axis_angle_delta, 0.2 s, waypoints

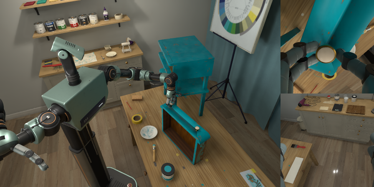R 365 -517 861, 77 -39 -50, -47 -88 -4, 126, tips 0 -75 146, 12 74 147, -12 74 147. L 429 467 338, 0 0 -100, -15 -99 0, 23, tips 0 20 145, 12 -20 146, -12 -19 146. Camera 809 -561 1324, -41 67 -62, 88 47 -9

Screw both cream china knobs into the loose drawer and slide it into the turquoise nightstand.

right position: 0.0 0.0 0.0; index: 0.0 0.0 0.0; middle: 0.0 0.0 0.0
left position: 0.1 0.0 0.0; rotation: -0.01 0.00 -1.00 50.9; gripper: 0.8; thumb: 0.0 -1.1 -0.4; index: 0.0 0.7 -0.2; middle: 0.0 0.7 -0.2
